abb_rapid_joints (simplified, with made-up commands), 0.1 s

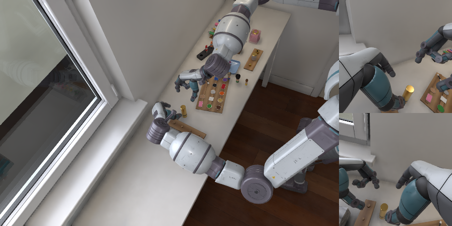R joints 106 14 -100 102 37 -77 120, 711 199 187, 12 31 -94, 96 -26 3, 46, tips 21 12 153, 21 103 154, 9 54 93. L joints 51 39 -14 83 86 -74 -2, 746 284 135, -26 -61 -75, -92 38 1, 39, tips 22 -17 153, 21 -98 154, 9 -54 93. Torso joints 483. Base. Camera 308 856 1275, 33 -41 -85, -89 -43 -14
T_ROB_R: MoveAbsJ [105.7,13.9,-100.0,101.8,37.3,-77.0,119.9], v10, fine, tool0;
T_ROB_R: g_MoveTo 46.0;
T_ROB_R: Set_thumb [21.2,12.2,153.5];
T_ROB_R: Set_index [21.1,103.3,154.4];
T_ROB_R: Set_middle [8.8,54.0,93.1];
T_ROB_L: MoveAbsJ [50.5,38.7,-14.1,83.1,86.1,-74.0,-2.2], v10, fine, tool0;
T_ROB_L: g_MoveTo 38.9;
T_ROB_L: Set_thumb [21.5,-16.8,152.9];
T_ROB_L: Set_index [21.1,-98.1,154.2];
T_ROB_L: Set_middle [8.9,-54.1,92.6];
Set_torso [483.3];
Set_base [0.0,0.0,0.0];

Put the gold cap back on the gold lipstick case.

Stop;
